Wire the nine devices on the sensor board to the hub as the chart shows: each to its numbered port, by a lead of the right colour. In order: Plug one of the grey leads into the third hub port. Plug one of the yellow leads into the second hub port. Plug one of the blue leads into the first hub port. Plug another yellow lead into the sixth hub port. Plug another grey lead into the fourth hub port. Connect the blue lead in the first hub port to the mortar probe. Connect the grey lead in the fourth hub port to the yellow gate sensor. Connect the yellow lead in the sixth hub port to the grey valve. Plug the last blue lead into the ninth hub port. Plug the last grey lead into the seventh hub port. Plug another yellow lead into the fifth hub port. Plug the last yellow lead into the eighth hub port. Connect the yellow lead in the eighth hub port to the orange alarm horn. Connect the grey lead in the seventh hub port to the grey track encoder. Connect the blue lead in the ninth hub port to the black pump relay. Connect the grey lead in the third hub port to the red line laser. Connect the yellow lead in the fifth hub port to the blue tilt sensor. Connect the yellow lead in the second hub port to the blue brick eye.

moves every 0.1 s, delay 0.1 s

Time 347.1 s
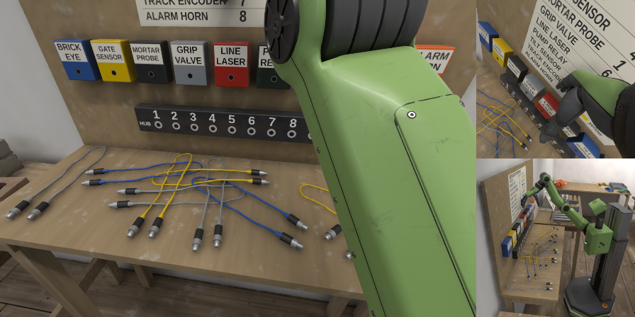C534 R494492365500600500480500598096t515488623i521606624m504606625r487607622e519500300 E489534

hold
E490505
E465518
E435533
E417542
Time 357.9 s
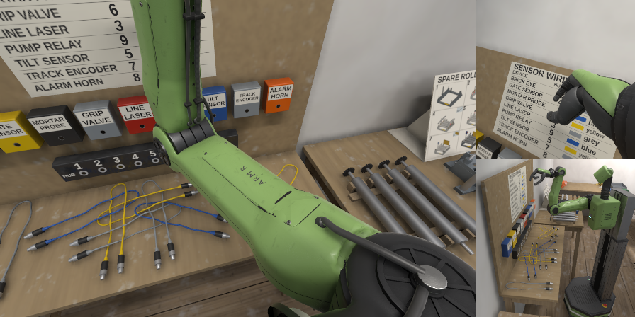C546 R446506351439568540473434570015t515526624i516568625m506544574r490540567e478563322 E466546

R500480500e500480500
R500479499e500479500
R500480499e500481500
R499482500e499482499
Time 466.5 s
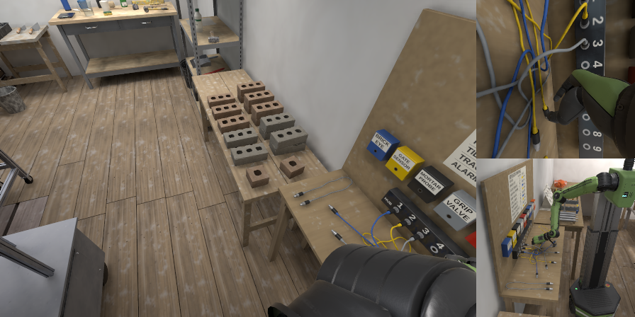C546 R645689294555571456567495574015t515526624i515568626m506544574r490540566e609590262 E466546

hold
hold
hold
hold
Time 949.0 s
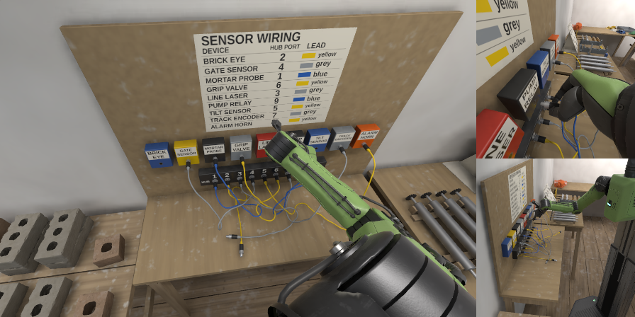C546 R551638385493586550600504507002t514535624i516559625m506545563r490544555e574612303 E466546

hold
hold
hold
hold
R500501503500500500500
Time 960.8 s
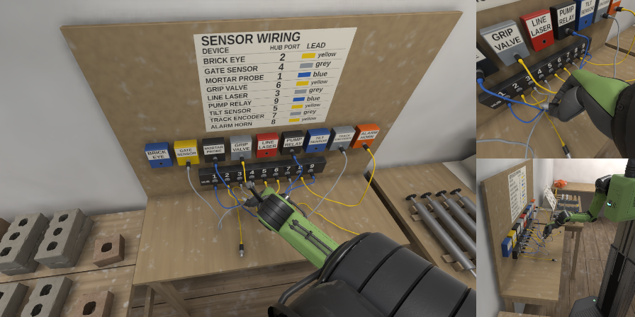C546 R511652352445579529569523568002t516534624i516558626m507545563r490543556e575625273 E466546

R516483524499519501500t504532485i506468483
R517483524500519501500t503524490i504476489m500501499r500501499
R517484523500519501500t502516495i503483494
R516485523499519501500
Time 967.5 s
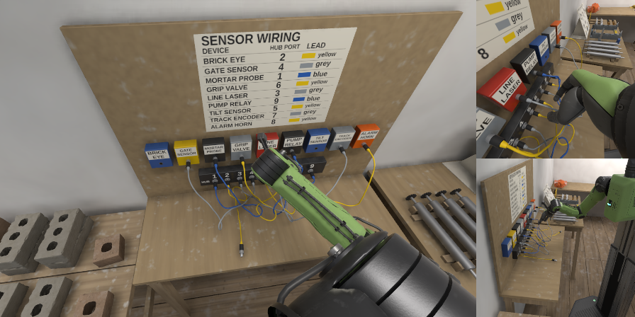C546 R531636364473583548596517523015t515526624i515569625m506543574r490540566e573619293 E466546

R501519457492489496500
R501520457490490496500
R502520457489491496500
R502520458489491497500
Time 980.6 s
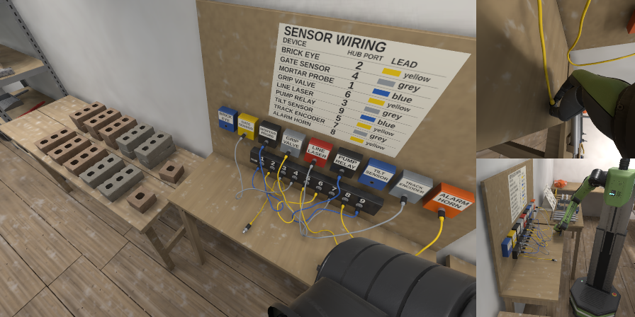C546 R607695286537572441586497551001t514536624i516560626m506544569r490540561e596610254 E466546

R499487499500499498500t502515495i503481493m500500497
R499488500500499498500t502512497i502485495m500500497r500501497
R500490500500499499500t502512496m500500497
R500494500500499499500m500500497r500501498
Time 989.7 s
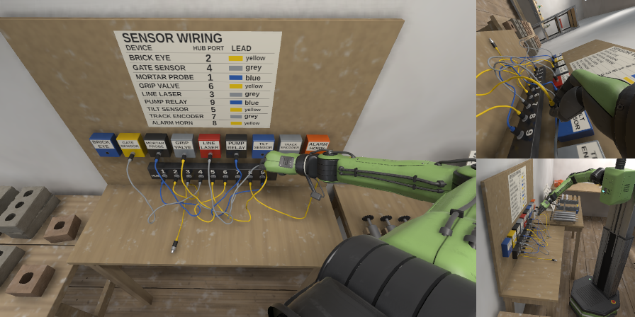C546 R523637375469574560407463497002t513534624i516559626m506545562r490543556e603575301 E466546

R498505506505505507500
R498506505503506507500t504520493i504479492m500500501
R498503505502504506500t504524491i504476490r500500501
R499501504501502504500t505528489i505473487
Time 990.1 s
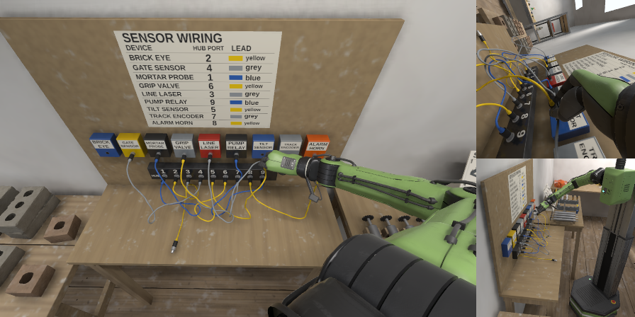C546 R523638378465567566411455498003t513534624i516558626m506545562r490543555e602584297 E466546

Rt505531487i503470485
Rt506534485i503467482
Rt508537482i506464479
hold
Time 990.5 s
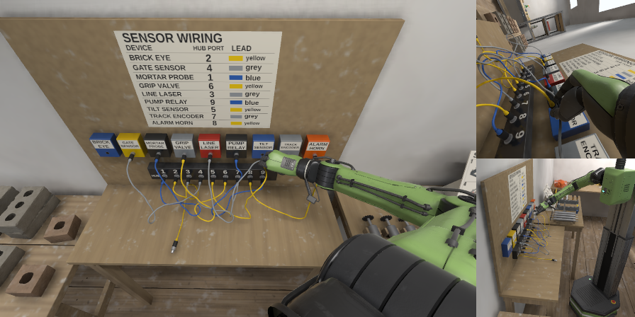C546 R523638379464565567412452500002t511534624i517558626m506545563r490543556e601587296 E466546

hold
hold
hold
hold
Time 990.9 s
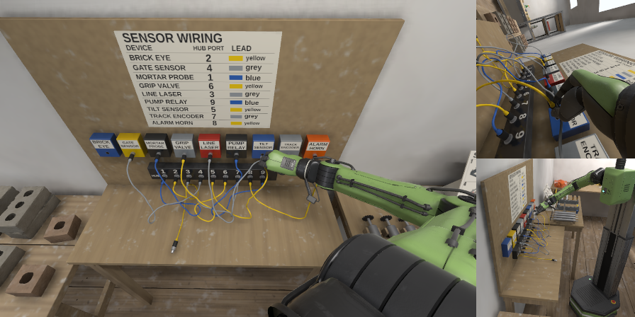C546 R523638379464565567412452500001t509535624i517557626m506545563r490543556e601587296 E466546

hold
hold
R498500502498504499500
R497501504496509498500
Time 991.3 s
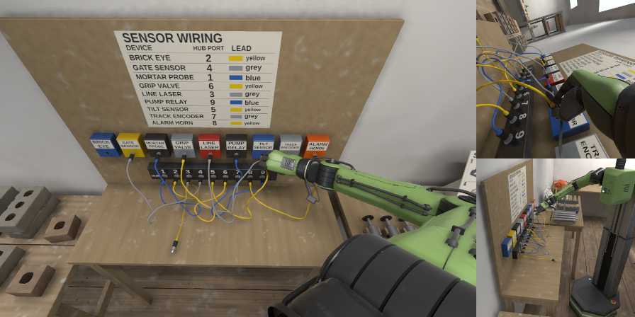C546 R523638379464565567412452500001t509535624i517557626m506545563r490543556e601587296 E466546

R496501505495511498500
R496500504496511498500
R497500502496511498500
R498500501496509499500
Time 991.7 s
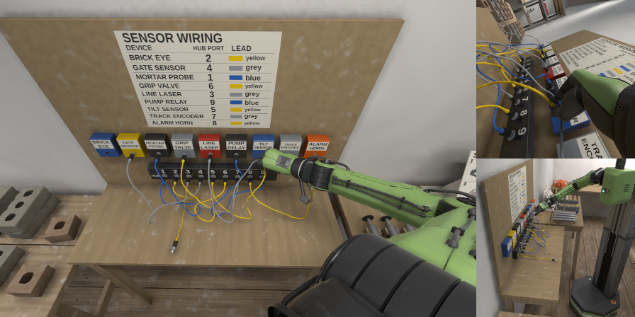C546 R522639381476570568412455516001t508535624i517557626m506545563r490543556e600589295 E466546

R499500502498505501500
R500500503
R500500502500500501500
R500499501
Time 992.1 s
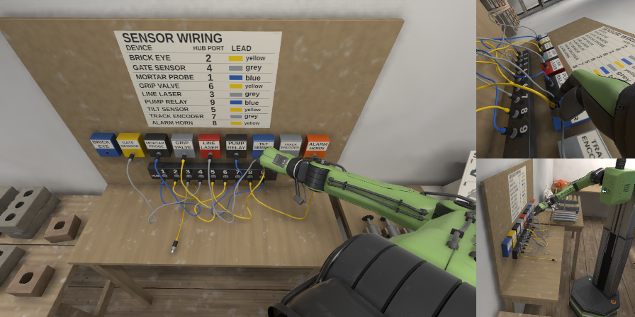C546 R522639382482572567414456525001t508535624i517557626m506545563r490543556e600590295 E466546

hold
hold
hold
hold
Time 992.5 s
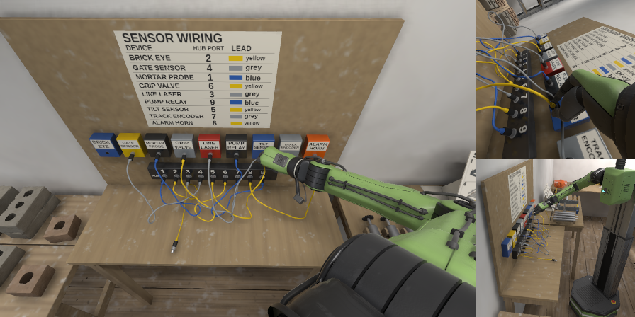C546 R522639382482572567414455525001t508535624i517557626m506545563r490543556e600590295 E466546

R498500501500504500500
R497501501499507499500
R498500502499505501500
R500500504500502502500
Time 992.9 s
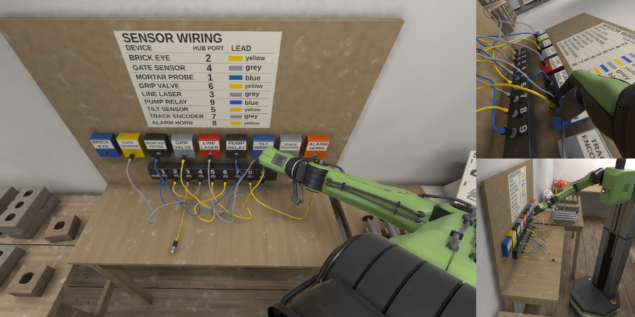C546 R522639382486573567416456530001t507535624i517557626m506545563r490543556e599593294 E466546

R501501506501500503500
R501501506501500503500
hold
hold
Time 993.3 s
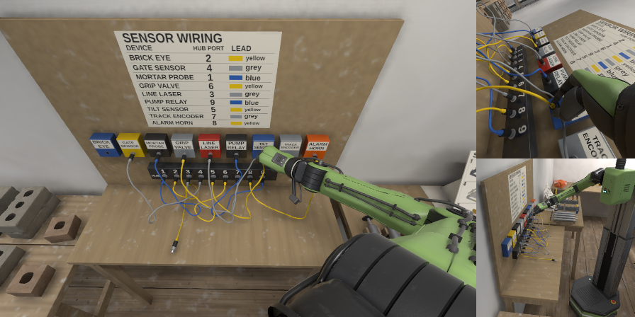C546 R522639384484572568418452531001t507535624i517556625m506545563r490543556e598595294 E466546

hold
R500500502502496501500
R500500502504493502500
R500500501506490503500
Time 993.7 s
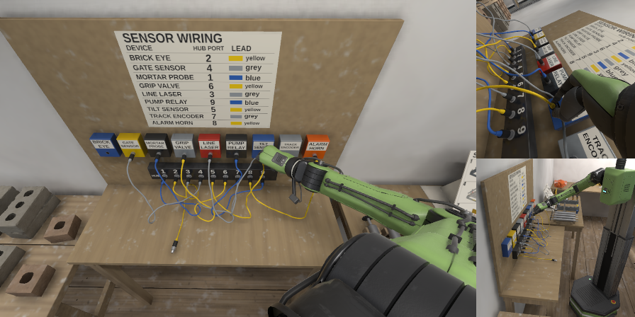C545 R522639385480570569417450527001t507534624i517556625m506545563r490543556e597595294 E466546

R500500501508489504500
R500500501508490505500
R500500500507492505500
R500499500506493506500
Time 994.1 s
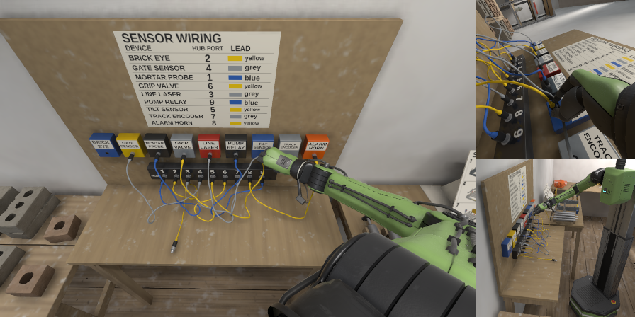C546 R522640385468562572418444512002t509534624i517556625m506545563r490543556e596597293 E466546

R499499500505495506500
R498499500504497503500
R498498500502498501500
hold
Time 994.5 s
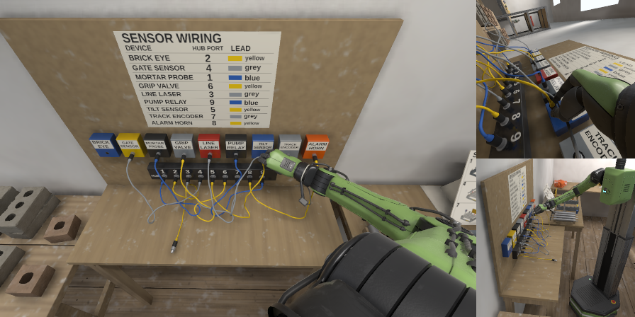C546 R522640385460555573421438503002t510534624i517557626m506545563r490543556e594601292 E466546

R497498500
Rt509539481i507464479
R498498503501500502500
R498498507501501504500
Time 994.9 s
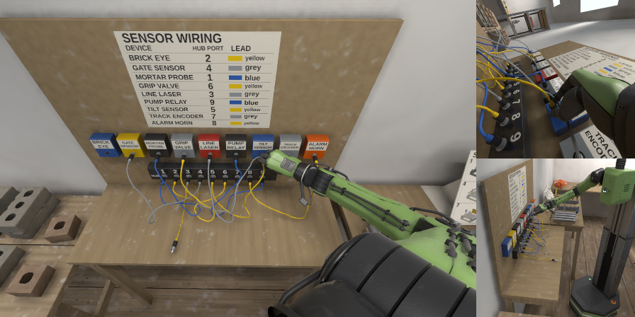C546 R522640385459555573421438503002t510534624i517557626m506545563r490543556e594601292 E466546

R499498509501501505500
R500500511501501505500
R501501512501501505500
R501502513501502504500
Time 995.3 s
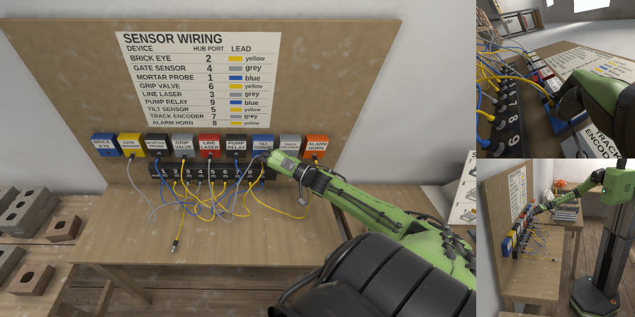C545 R522640387457551574426433503003t514533625i516557626m506545563r490543556e592604293 E466546

hold
hold
R500500506500500497500
R500499502499499494500
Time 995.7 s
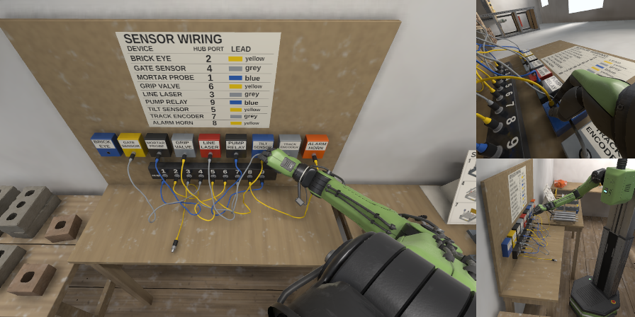C545 R522639388456549575429430503003t514533625i516557626m506545563r490543556e590606294 E466546

R499498500499498494500
R498498498500499495500
R498498498500499497500
hold
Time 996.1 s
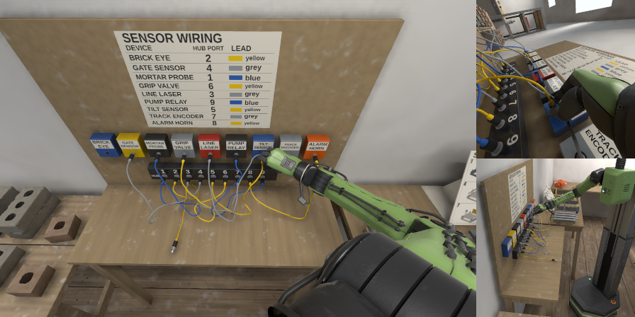C546 R522639386458553574424436503003t514533625i516557626m506545563r490543556e593602292 E466546

hold
R499499499t506537483i507467482m500499501
Rt503520492i503483492m500499505r500498504
Rt501500499i500503499m500499508r500497507
Rt501493500i499511500m500499509r500499506
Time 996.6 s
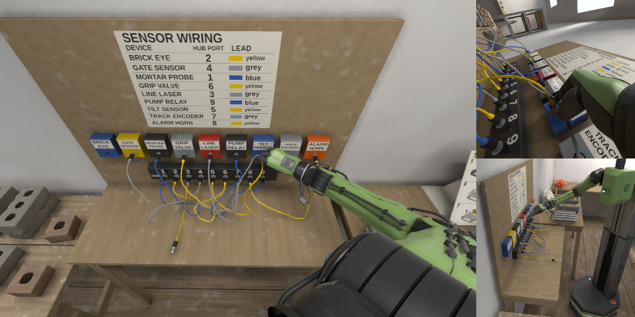C546 R522639386458553574423436502003t514533625i516557626m506544564r490543557e593601292 E466546

Rt501493500i499512500r500499506
Rt502493500i499512501m500499503
Rt501497500i499510501m500500502r500499503
Rt500500499i499508501
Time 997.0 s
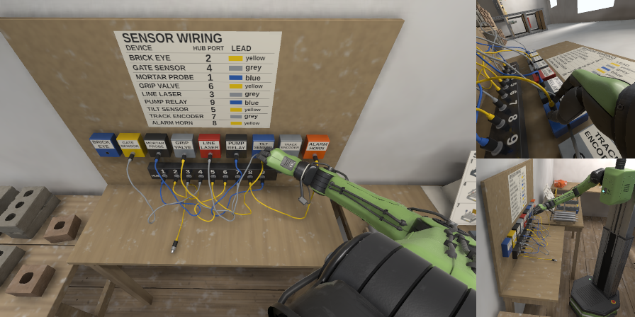C546 R522639386458553574423436502014t515526625i515565625m507543573r490540565e593601292 E466546

R499499498499499499500t499501500i499507500
R500496493499496498500
R502493487498492498500
R503492483497489499500
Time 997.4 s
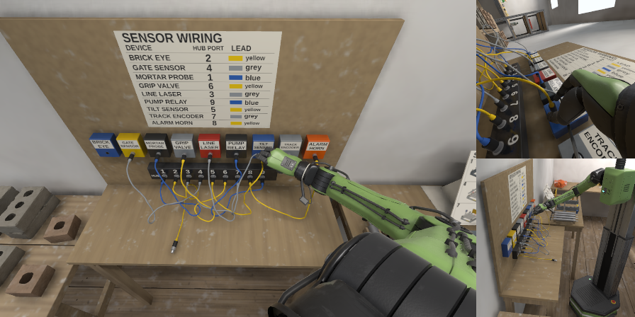C546 R522638384457554572422437501016t515525624i515570625m507543574r490540566e595599293 E466546

R504492481497487499500i500502501
R504492481497487499500
R504492483497488500500i500500501
R503493485498489501500i500499501
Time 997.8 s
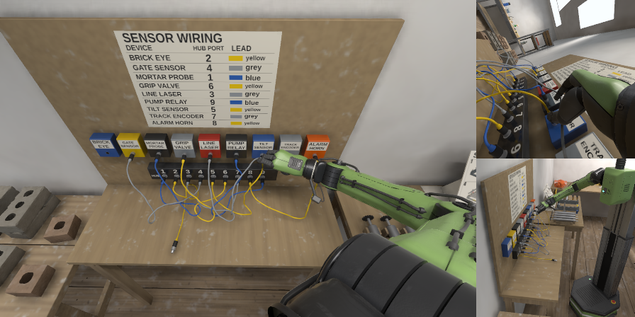C546 R523635376446558561422438489017t515525625i515572625m507543574r490540566e600590295 E466546

R502495487499491501500i500499501
R502496490499493501500i500498500
R501497493499496501500
hold
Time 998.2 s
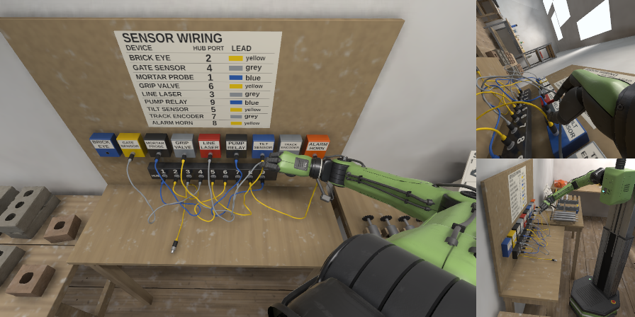C546 R524633370437558552425437480016t515525625i515569626m507543574r490540566e602585297 E466546

Ri499500500
hold
hold
R504500494500497501500
R509501488499493501500
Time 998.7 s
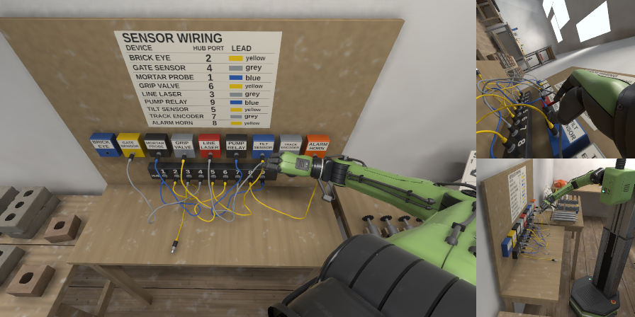C546 R525633369436558550426436479015t515525625i515568626m507543574r490540566e602585297 E466546

R514502482499491502500
R516503478499490503500
R516503478499491503500i500500499
R514502480499492502500
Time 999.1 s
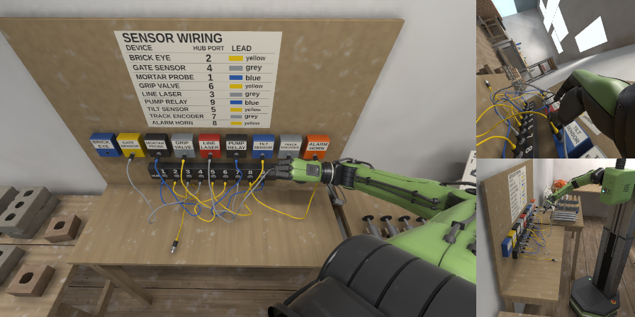C546 R530634361428556540432433470016t515525625i514568626m507543574r490540566e603583296 E466546

R512502483499493502500
R509501487499495502500
R504500493
hold
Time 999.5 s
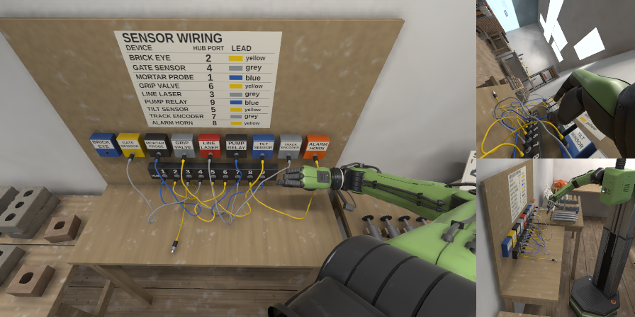C546 R535634354423554533437431465015t515525625i515568625m507544574r490540566e604582295 E466546

R500500499
hold
hold
hold
